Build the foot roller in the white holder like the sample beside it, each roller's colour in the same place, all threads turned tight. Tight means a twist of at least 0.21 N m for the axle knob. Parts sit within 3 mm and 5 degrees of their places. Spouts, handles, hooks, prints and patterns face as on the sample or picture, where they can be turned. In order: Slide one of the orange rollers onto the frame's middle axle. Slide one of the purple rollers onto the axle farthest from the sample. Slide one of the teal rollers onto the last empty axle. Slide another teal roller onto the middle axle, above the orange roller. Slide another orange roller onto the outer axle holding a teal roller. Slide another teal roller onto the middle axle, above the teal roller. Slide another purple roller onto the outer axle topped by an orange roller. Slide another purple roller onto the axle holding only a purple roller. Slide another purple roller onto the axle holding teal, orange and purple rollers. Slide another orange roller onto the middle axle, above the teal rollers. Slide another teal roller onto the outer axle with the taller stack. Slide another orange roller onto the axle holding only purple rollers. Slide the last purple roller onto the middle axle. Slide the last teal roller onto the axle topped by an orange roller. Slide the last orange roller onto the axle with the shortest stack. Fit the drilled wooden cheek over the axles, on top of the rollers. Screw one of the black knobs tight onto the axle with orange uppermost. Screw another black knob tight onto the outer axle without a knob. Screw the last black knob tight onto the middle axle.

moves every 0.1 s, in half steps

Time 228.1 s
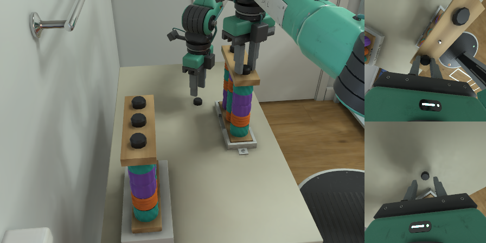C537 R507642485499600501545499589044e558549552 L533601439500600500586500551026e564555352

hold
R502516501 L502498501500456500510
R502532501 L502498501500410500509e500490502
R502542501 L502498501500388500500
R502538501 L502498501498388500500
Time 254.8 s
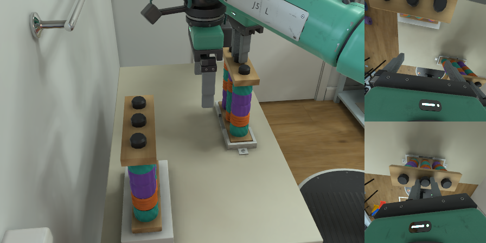C537 R531602456500600501473499596026e561531541 L507588396500600499491501600110e576551337

R502500501500616500500
R502500501500616500500
R502500501500616500500
R502500501500614500500e516466480
R502500501500616500500
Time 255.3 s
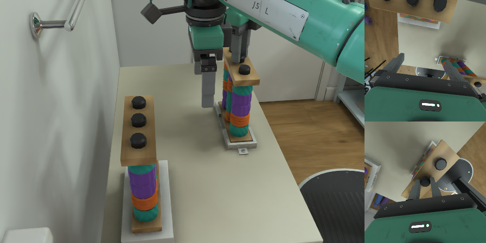C537 R531601456500600500569500572026e565522538 L507588396500600499491501600110e576551337

R502500501500616500500
R502500501500616500500
R502500501502608500500
R502500501502570500500
hold
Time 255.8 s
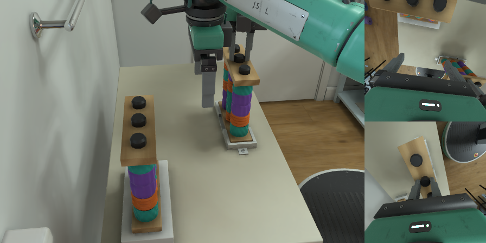C537 R531601456500600501599500489026e570514533 L507588396500600499491501600110e576551337

R502500501500504500500
hold
R502500501500492500510
R502500501500454500508
R502498501500412500500
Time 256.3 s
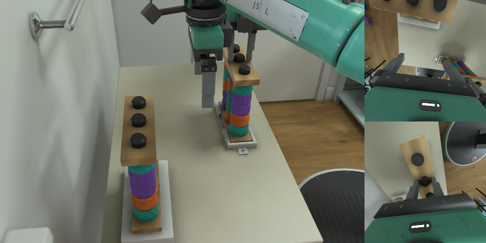C537 R531602455500600501600500508034e570515533 L507588396500600499491501600110e576551337

R502498501500390500500
R500498502498386500500
R502498501498386500500
R502496501500386500500
R502498501500388502500e484532510
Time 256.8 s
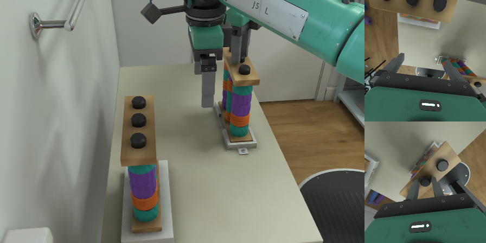C537 R531601455500600501545499589034e564525539 L507588396500600499491501600110e576551337

R500498502500386500500
R500498502500386500500
R501500504500386500500
R503500503498386500500
R503498503498386500500e489530507
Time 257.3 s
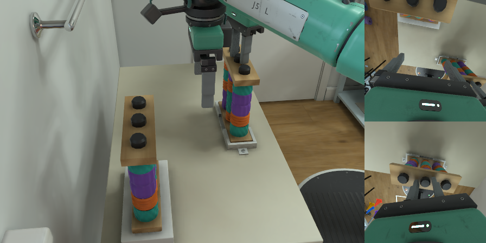C537 R531602455500600501456499590034e561533542 L507588396500600499491501600110e576551337

R502498501500386500500
R502498501500386500500
R502498501500386500500
R500498502498386500500
R500498502499388502500e492524502
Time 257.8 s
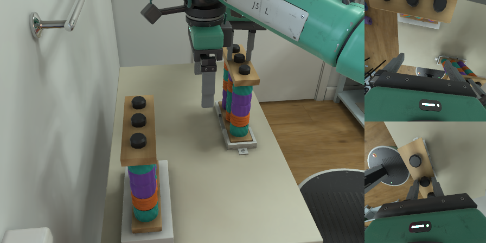C537 R531602455500600500400500500034e558540543 L507588396500600499491501600110e576551337

R503500503500386502500
R503498503500386500500
R502498501500386500500
R500498502500388500500
R502498501500386502500e495518497
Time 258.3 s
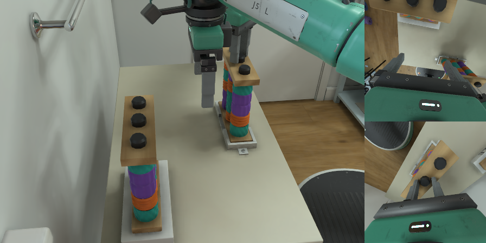C537 R531602455500600501447500415034e557546544 L507588396500600499491501600110e576551337

R502500501500386500500
R503498503500386500500
R500498502500386500500
R502498501500386502500
R502500501500386502500e497512497
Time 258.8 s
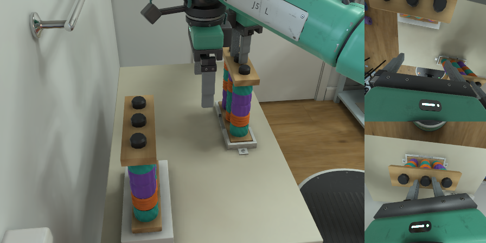C537 R531602455499600501545501411034e556551544 L507588396500600499491501600110e576551337

R502498501500392500500
R503498503500418500500
R502498501500460500465
R502498501500524500500
R500498502500582500500
